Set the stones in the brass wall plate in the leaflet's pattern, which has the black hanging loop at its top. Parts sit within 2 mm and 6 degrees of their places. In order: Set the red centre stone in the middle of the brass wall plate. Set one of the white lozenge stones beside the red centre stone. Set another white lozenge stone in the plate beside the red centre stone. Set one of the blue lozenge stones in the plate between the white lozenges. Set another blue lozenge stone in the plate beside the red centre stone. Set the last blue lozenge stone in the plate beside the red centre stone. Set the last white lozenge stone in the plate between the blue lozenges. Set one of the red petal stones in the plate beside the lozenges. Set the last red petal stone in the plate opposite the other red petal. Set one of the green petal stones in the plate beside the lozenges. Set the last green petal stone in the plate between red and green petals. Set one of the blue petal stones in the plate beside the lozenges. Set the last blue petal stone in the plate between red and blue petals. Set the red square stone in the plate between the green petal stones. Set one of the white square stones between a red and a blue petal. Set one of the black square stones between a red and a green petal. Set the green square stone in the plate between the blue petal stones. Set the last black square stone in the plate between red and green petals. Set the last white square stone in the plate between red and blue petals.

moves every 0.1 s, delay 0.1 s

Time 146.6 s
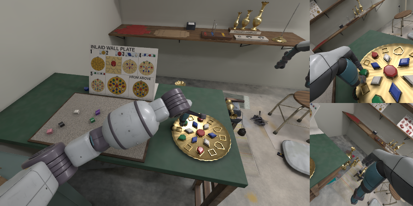C542 R639570380500600500488500599119t521487652i530630654m506630655e674534246 L536634372506600503468504405011t521464653i523421655m509445579e420610303

Li500499500
Lt500503500i499497500
hold
Lm500500501
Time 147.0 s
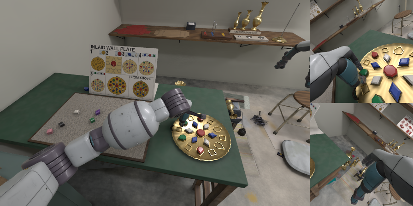C542 R639570380500600500488500599119t521487652i530630654m506630655e674534246 L536634372506600503468504405014t521466653i523419655m509445579e420610303

Li500499500m500501507
Lm500500507
Lm500501506
L500497500m500500503
